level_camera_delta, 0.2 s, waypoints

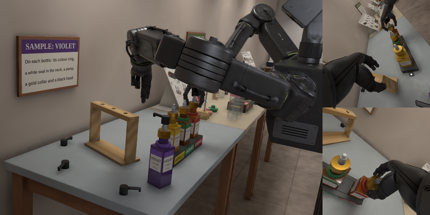R 151 276 1231, 2 100 0, -81 1 59, 41, tips 12 12 104, 20 66 105, 5 66 106, -8 34 52, -18 33 47. L -32 217 992, 0 100 0, -2 0 -100, 46, tips 13 -10 105, 20 -69 106, 5 -69 106, -8 -34 56, -18 -33 50. Base. Camera 1249, 2 24 97, 100 -9 0

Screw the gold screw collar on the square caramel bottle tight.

R500500501499434501489t500506500i500495500m500494500r500500503l501500503 L500500501500500500501t500501500m500500500r500500500l500500500 B500500500
